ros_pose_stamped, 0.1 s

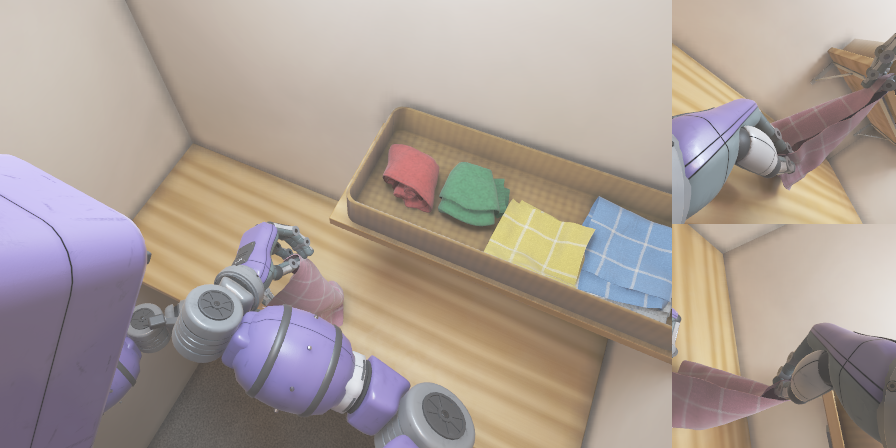R 438 23 1052, 48 -40 -78, 78 61 17, 0, tips 13 40 124, 21 49 125, 3 49 127, -13 47 121. L 389 62 893, 12 -98 -14, -99 -12 0, 0, tips 15 -39 126, 22 -50 126, 4 -48 126, -12 -46 121. Base. Camera 183 -213 1748, 42 26 -87, 44 -90 -5
right_pose: {position: {x: 0.4383, y: 0.0230, z: 1.0518}, orientation: {x: 0.438, y: 0.835, z: -0.068, w: 0.325}}
right_gripper: {position: 0.0000}
right_thumb: {thumb_x: 0.0129, thumb_y: 0.0401, thumb_z: 0.1244}
right_index: {index_x: 0.0207, index_y: 0.0492, index_z: 0.1253}
right_middle: {middle_x: 0.0030, middle_y: 0.0487, middle_z: 0.1265}
right_ring: {ring_x: -0.0129, ring_y: 0.0475, ring_z: 0.1211}
left_pose: {position: {x: 0.3887, y: 0.0621, z: 0.8931}, orientation: {x: 0.564, y: -0.501, z: 0.491, w: 0.436}}
left_gripper: {position: 0.0000}
left_thumb: {thumb_x: 0.0146, thumb_y: -0.0389, thumb_z: 0.1255}
left_index: {index_x: 0.0220, index_y: -0.0502, index_z: 0.1255}
left_middle: {middle_x: 0.0042, middle_y: -0.0477, middle_z: 0.1261}
left_ring: {ring_x: -0.0120, ring_y: -0.0465, ring_z: 0.1211}
base: {forward: 0.0000, left: 0.0000, turn_left: 0.000}

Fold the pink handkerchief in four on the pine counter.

right_pose: {position: {x: 0.4383, y: 0.0229, z: 1.0519}, orientation: {x: 0.438, y: 0.835, z: -0.069, w: 0.325}}
right_thumb: {thumb_x: 0.0166, thumb_y: 0.0592, thumb_z: 0.1171}
right_index: {index_x: 0.0196, index_y: 0.0379, index_z: 0.1205}
right_middle: {middle_x: 0.0044, middle_y: 0.0413, middle_z: 0.1227}
right_ring: {ring_x: -0.0129, ring_y: 0.0474, ring_z: 0.1211}
left_pose: {position: {x: 0.3875, y: 0.0639, z: 0.8947}, orientation: {x: 0.564, y: -0.501, z: 0.492, w: 0.434}}
left_thumb: {thumb_x: 0.0172, thumb_y: -0.0612, thumb_z: 0.1169}
left_index: {index_x: 0.0199, index_y: -0.0380, index_z: 0.1212}
left_middle: {middle_x: 0.0048, middle_y: -0.0409, middle_z: 0.1225}
left_ring: {ring_x: -0.0120, ring_y: -0.0464, ring_z: 0.1211}
base: {forward: -0.0002, left: 0.0000, turn_left: 0.000}
